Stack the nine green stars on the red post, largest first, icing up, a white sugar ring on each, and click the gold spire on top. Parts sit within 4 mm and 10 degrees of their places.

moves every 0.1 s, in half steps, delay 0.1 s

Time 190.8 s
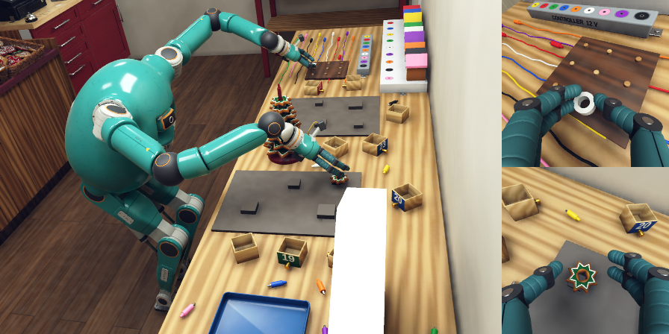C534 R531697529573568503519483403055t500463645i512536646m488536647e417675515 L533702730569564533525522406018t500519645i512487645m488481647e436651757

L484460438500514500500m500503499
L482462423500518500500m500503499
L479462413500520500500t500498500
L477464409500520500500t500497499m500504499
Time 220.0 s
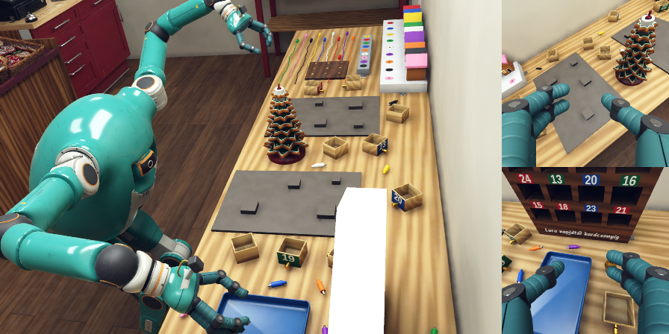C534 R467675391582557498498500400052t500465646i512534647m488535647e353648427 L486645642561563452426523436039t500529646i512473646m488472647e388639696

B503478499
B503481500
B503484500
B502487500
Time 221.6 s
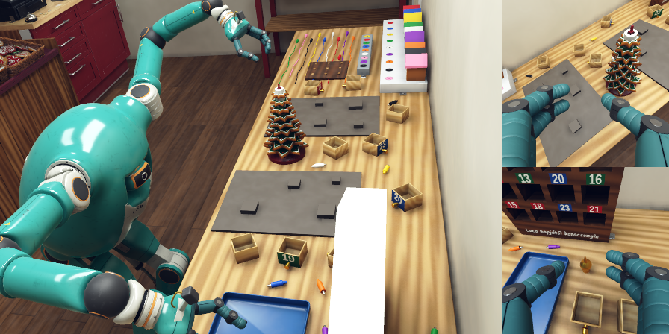C534 R466677376582557497496500400051t500466646i512533647m488533647e352649413 L485645627561563452426523436039t500529646i512473646m488472647e386639682

R526548505500514500500
R530552505500514500500
R528548505500512500500
R524542503500512500500
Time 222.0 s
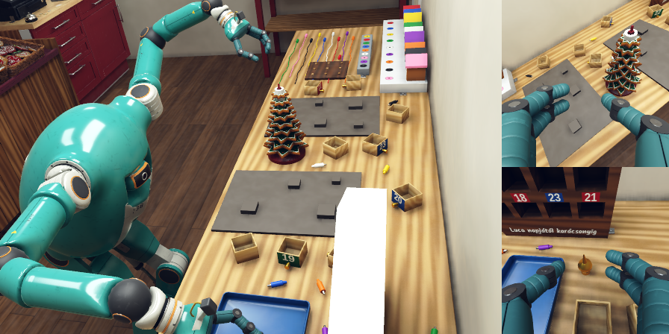C534 R472687377581557489486500401050t500466646i512533647m488533647e354655412 L485645627561563452426523436039t500529646i512473646m488472647e386639682

R516530504500508500500
R510518504500504500500
R506508502
R502504500
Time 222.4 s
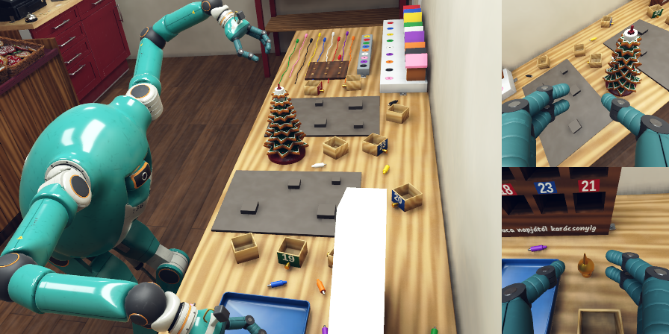C534 R475693378580557485481500402050t500466646i512533647m488533647e357659411 L485645627561563452426523436039t500529646i512473646m488472647e386639682

hold
hold
R502504500t500505500i500495500m500495500
R506512500500502500500m500494500
R510524498t500505500i500495500
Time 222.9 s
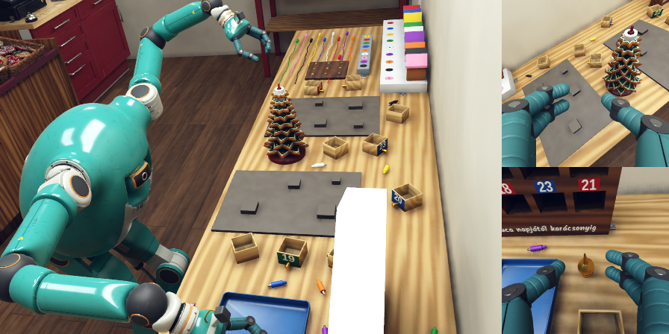C534 R475694378580557485481500402048t500467646i512532647m488532647e358660411 L485645627561563452426523436039t500529646i512473646m488472647e386639682

R514530498t500507499i500495499m500494499
R516532498t500501500i500499500m500498500
R516530498i500499500m500500499
R514530498t500498500m500501500
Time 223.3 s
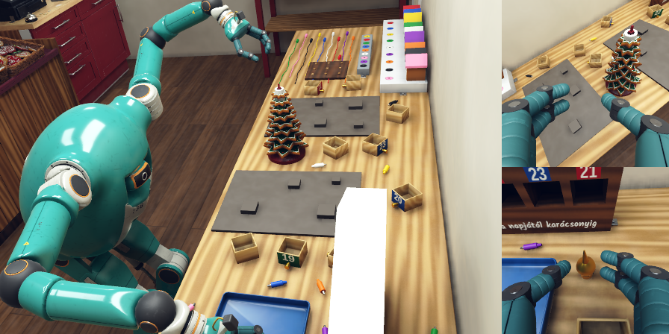C534 R478700377580557484480500402036t500473645i512527646m488526647e361665411 L485645627561563452426523436039t500529646i512473646m488472647e386639682

R512524500m500501500
R508516500
R504510498
R502506498
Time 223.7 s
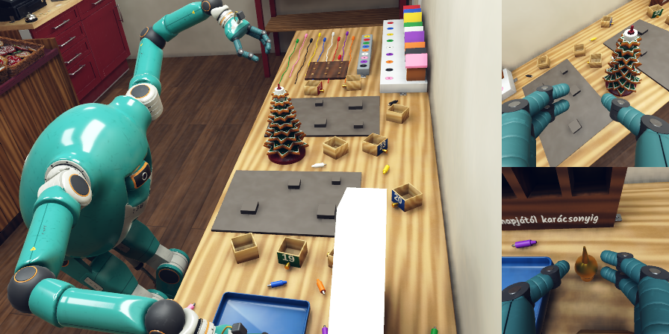C534 R481705377580557484480500402038t500472645i512527647m488527647e363669411 L485645627561563452426523436039t500529646i512473646m488472647e386639682

hold
hold
hold
Rt500505500i500495500m500495500
hold
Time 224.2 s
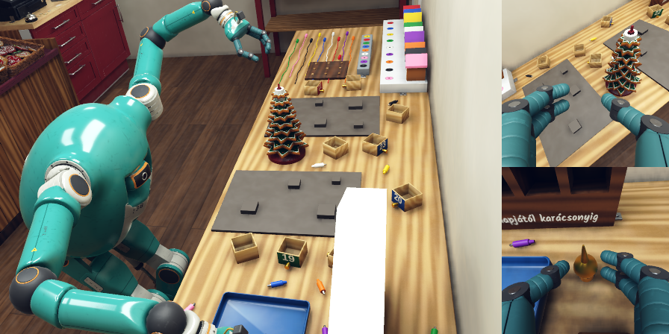C534 R481706377580557484480500402038t500472645i512527647m488527647e364669411 L485645627561563452426523436039t500529646i512473646m488472647e386639682

Rt500505500i500495500m500495500
Rt500505500i500495500m500495500
Rt500505500i500495500m500495500
Rt500502500i500495500m500495500
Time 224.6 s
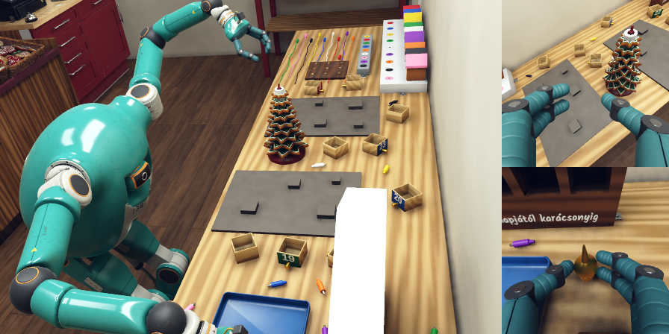C534 R481706377580557484480500402026t500478646i512520647m488521647e364669411 L485645627561563452426523436039t500529646i512473646m488472647e386639682

Rt500499500i500495500m500500499
Rt500506498i500496499m500495498
Rt500517494i500490496m500488496
Rt500521492i500488495m500486496
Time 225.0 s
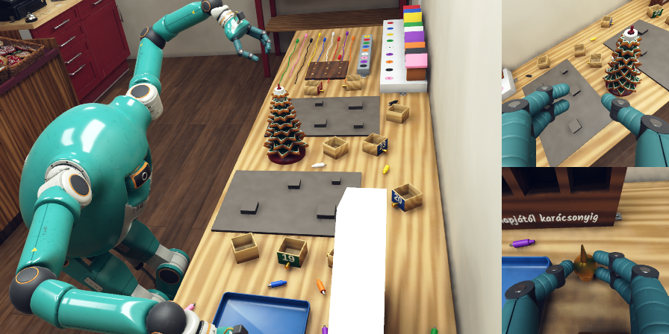C534 R481706377580557484480500402023t500478646i512517647m488519646e364669411 L485645627561563452426523436039t500529646i512473646m488472647e386639682

R500498500m500486495
R500494500i500487495
R500490500m500485495
R500484500
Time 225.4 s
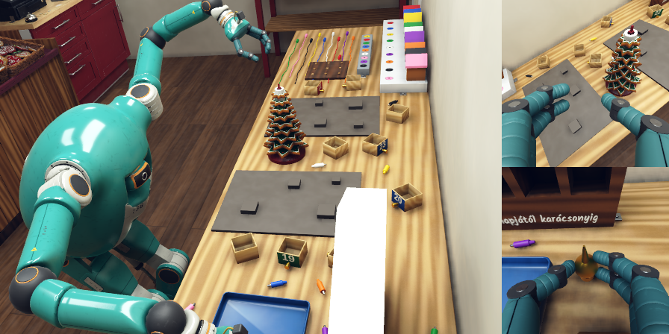C534 R481705377580557484480500402021t500480645i512517647m488519647e364669411 L485645627561563452426523436039t500529646i512473646m488472647e386639682

R500480500
R500478500
R500482500
R500488500
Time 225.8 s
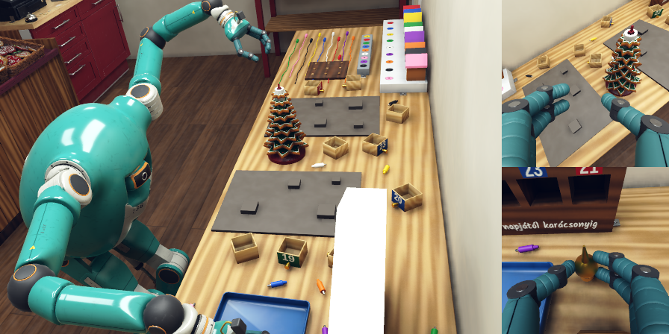C534 R481701377580557484480500402021t500480645i512517647m488519647e363667411 L485645627561563452426523436039t500529646i512473646m488472647e386639682

R500494500
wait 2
R500500500
hold
R500496502
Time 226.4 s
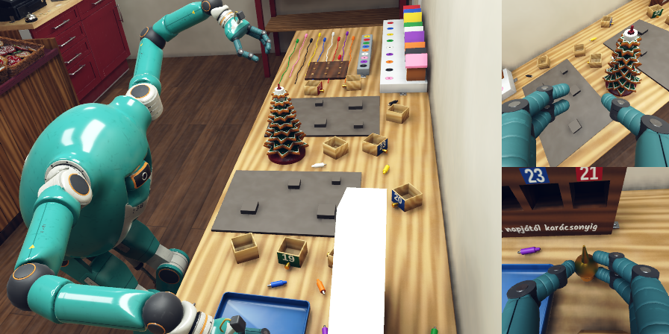C534 R481699377580557484480500402021t500480645i512517647m488519647e364667411 L485645627561563452426523436039t500529646i512473646m488472647e386639682

R500488502
R500478510
R501468526500498500500
R503462548500494500500
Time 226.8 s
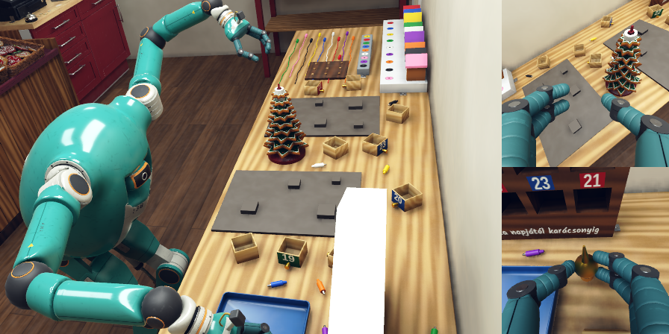C534 R481696379580557484480500402021t500480645i512517647m488519647e363666411 L485645627561563452426523436039t500529646i512473646m488472647e386639682

R506460570500492500500
R507462588500490500500
R507466598500488500500
R507468602502488500500
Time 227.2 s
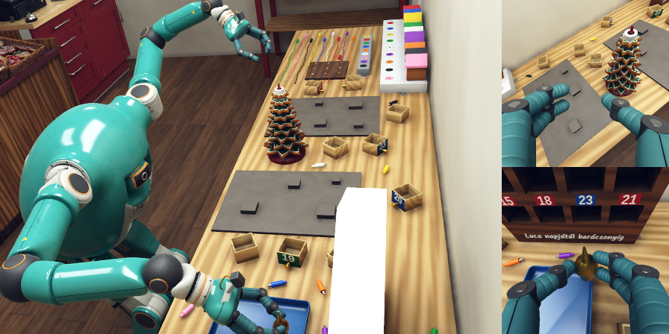C534 R482688395581557489487500401021t500480645i512517647m488519647e361660411 L485645627561563452426523436039t500529646i512473646m488472647e386639682

R507468604502488502500
R507468602500488502500
R507470602500488500500
R507470602502488500500
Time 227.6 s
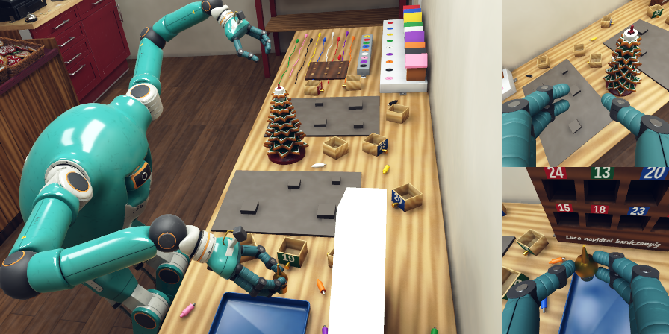C534 R484681418581558496495500400021t500480645i512517647m488519647e363659411 L485645627561563452426523436039t500529646i512473646m488472647e386639682

R507468602500488500500
R507470602500488500500
R507470602502486502500e548506509
R507470602502486502500
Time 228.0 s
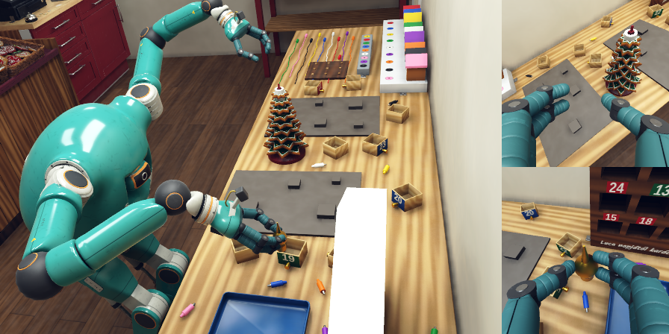C534 R486674441581558504504500400021t500480645i512517647m488519647e370661412 L485645627561563452426523436039t500529646i512473646m488472647e386639682

R507470602500488500500
R507470602500488500500
R507468602500488500500
R505468602500488500500
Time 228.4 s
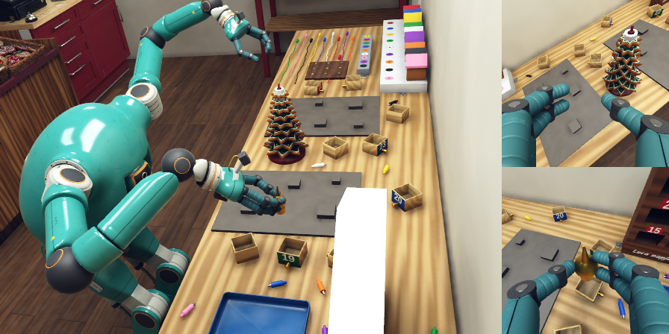C534 R487667463581558511514500401021t500480645i512517647m488519647e383663416 L485645627561563452426523436039t500529646i512473646m488472647e386638682

R507468600500488500500
R507470602500488502500
R507470602500488500500
R507470602502488500500
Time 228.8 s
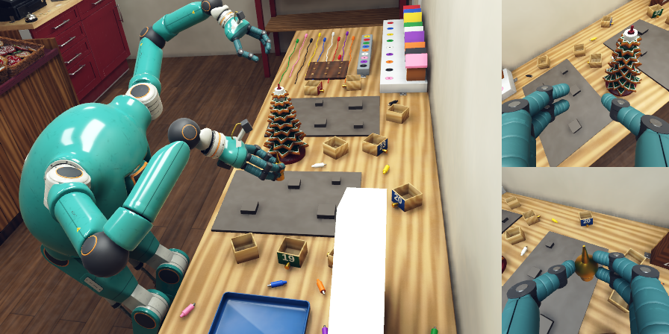C534 R489660486579559518522500403021t500480645i512517647m488519647e399662424 L485645627561563452426523436039t500529646i512473646m488472647e386638682

R507468602502488500500
R507468602500490500500
R507468602500488500500
R507468602500488500500
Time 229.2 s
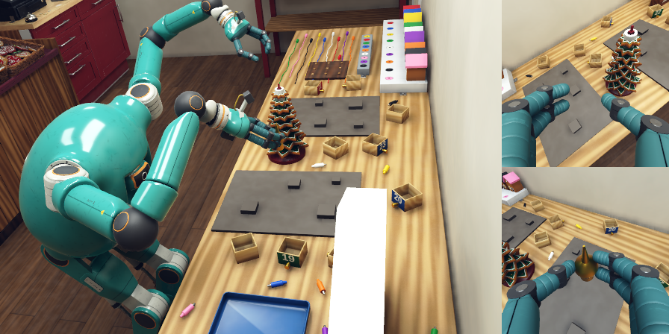C534 R491653509577559525531501405021t500480645i512517647m488519647e414658436 L485645627561563452426523436039t500529646i512473646m488472647e386638682

R507470600500488500500
R505468602500488500500
R507468602500488500500
R507468602500488500500
